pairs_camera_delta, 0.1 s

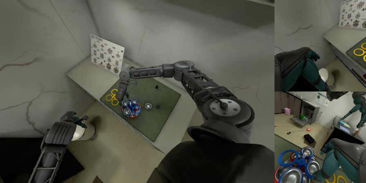R -102 74 730, 13 54 83, -59 72 -37, 43, tips 15 7 124, 15 86 125, 6 43 74, -10 40 66. L -346 172 547, 0 45 89, 76 57 -29, 96, tips 15 12 123, 21 -106 124, 4 -106 125, -13 -107 122. Base. Camera 1672, 0 -45 -89

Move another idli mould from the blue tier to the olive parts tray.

R: position x=-2 y=+7 z=+19 rotation rx=+0.1 ry=+0.9 rz=+0.5 grip=-1 thumb thumb_x=+0 thumb_y=+0 thumb_z=+0 index index_x=+0 index_y=+0 index_z=+0 middle middle_x=+0 middle_y=+0 middle_z=+0 ring ring_x=+0 ring_y=+0 ring_z=+0 | L: position x=+0 y=+0 z=+0 rotation rx=+0.0 ry=+0.1 rz=+0.0 | base forward=+0 left=+0 turn_left=+0.0
